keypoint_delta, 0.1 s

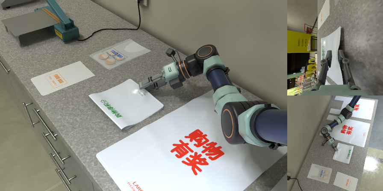R 9 577 721, -87 49 0, 46 81 37, 20. Camera 608, 0 65 76, 100 0 0

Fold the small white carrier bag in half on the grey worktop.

R505497501500501500501501500
